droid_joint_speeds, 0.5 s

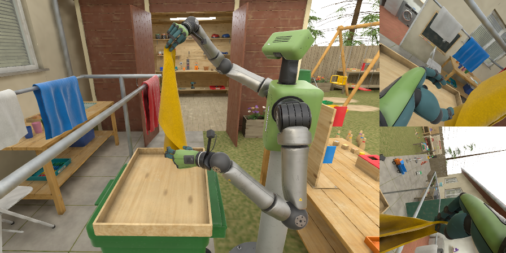R joints 112 14 -61 65 120 -63 -64, 556 105 1484, 53 53 -66, -44 84 31, 0, tips 15 35 126, 25 49 125, 4 52 126, -10 43 56, -22 42 50. L joints -9 18 22 133 53 -51 62, 482 264 1080, 56 -81 -20, -82 -57 -1, 52, tips 15 -13 124, 24 -80 125, 6 -80 125, -10 -40 66, -22 -39 59. Camera 217 979 1473, 26 -90 -36, -96 -27 -1

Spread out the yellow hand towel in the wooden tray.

[0.12, -0.23, 0.04, -0.50, 0.20, -0.58, -0.81, 1.00, 0.000, 0.000, 0.000, 0.000, 0.000, 0.000, 0.000, 0.000, 0.000, 0.000, 0.000, 0.000, 0.000, 0.000, 0.000, 0.00, 0.00, 0.00, 0.00, 0.00, 0.00, 0.00, 0.46, 0.000, 0.000, 0.000, 0.000, 0.000, 0.000, 0.000, 0.000, 0.000, 0.000, 0.000, 0.000, 0.000, 0.000, 0.000]
